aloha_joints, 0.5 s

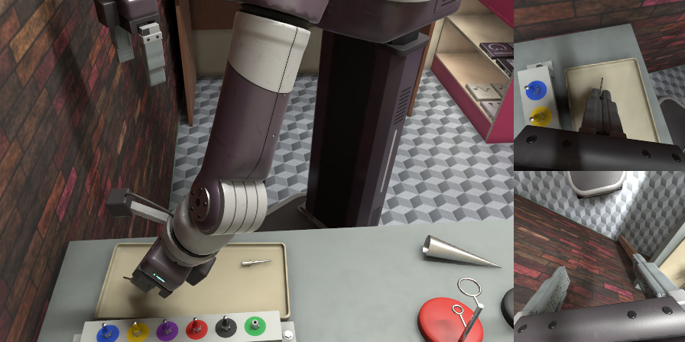R joints -23 20 35 92 0 33 23, 413 -37 196, 0 0 -100, 0 100 0, 94. L joints 18 74 8 71 65 38 46, 576 225 39, 29 -49 -82, -86 -50 -1, 4. Torso joints 771. Camera 698 606 542, -49 -59 -65, -77 64 0
[0.311, 1.284, 0.140, 1.237, 1.130, 0.660, 0.799, 0.04, -0.406, 0.349, 0.602, 1.607, -0.002, 0.584, 0.408, 1.00, 0.771]

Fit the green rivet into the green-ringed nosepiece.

[0.207, 1.070, 0.112, 1.532, 0.683, 0.227, 1.044, 0.04, -0.406, 0.349, 0.602, 1.607, -0.002, 0.584, 0.408, 1.00, 0.771]
